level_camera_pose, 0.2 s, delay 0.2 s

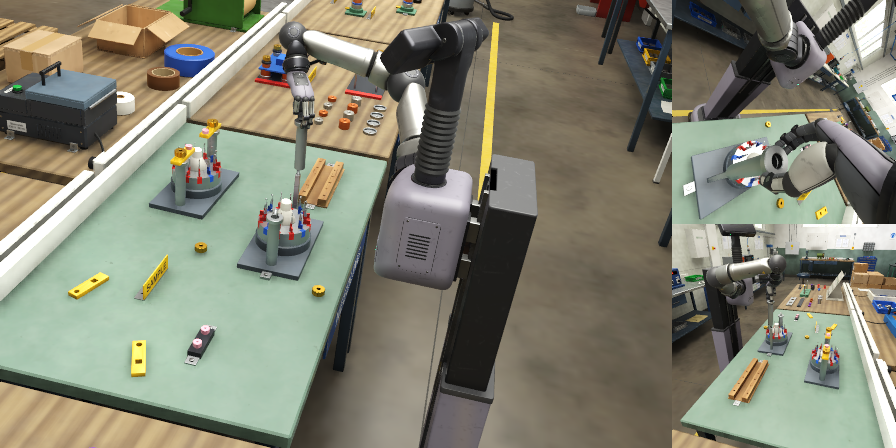R 0 704 1659, 0 100 0, 31 0 -95, 34, tips 13 14 105, 20 61 105, 5 61 105, -9 36 47. Base. Camera 1000, 6 51 86, 99 -11 0
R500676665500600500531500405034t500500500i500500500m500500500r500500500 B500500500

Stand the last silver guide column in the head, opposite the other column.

R500677664498600501531502405019t500513498i500495499m500494499
